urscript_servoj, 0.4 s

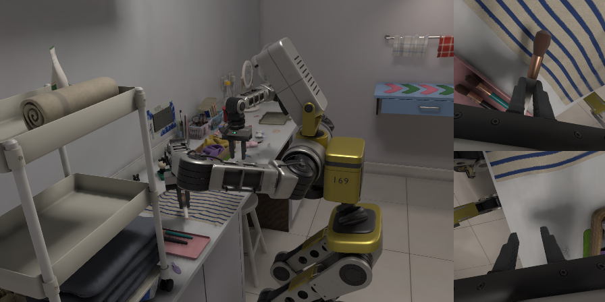R joints 117 44 -99 119 111 -89 -16, 354 -142 883, 0 0 -100, 100 -1 0, 36. L joints 113 43 -110 104 105 -82 -1, 436 181 828, 0 -1 -100, -85 -53 0, 13. Torso joints 235. Base. Camera -159 1219 1492, 35 -86 -37, -93 -36 -6
servoj([2.0339, 0.7644, -1.7273, 2.0811, 1.9439, -1.5588, -0.2724]) # right
rq_move(171) # right
servoj([1.9704, 0.7530, -1.9282, 1.8204, 1.8353, -1.4235, -0.0159]) # left
rq_move(226) # left
set_torso([0.235])
set_base([0.000, 0.000, 0.0000])

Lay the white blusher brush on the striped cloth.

servoj([2.0323, 0.7652, -1.7283, 2.0823, 1.9424, -1.5572, -0.2722]) # right
servoj([1.9184, 0.5941, -1.8739, 1.7922, 1.8333, -1.4072, -0.1673]) # left
rq_move(255) # left
set_base([0.000, 0.000, -0.0002])
